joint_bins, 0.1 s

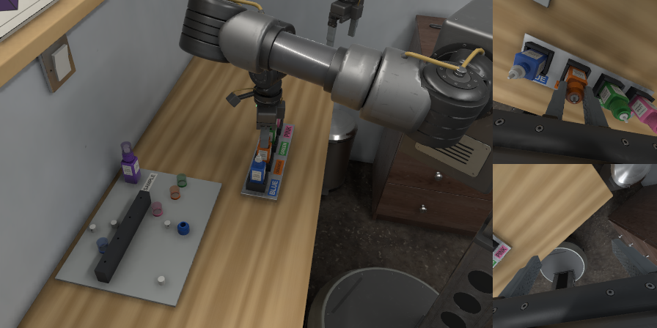R joints 107 33 -112 99 -76 12 154, 541 -265 204, 0 0 -100, 0 -100 0, 110. L joints 98 22 -118 111 -65 -2 38, 467 172 103, 0 0 -100, 65 -76 0, 25. Torso joints 768. Base. Camera -69 847 815, 48 -55 -68, -73 -68 3

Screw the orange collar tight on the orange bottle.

128 128 128 128 128 128 128 255 131 126 122 129 133 129 89 38 128 128 128 128
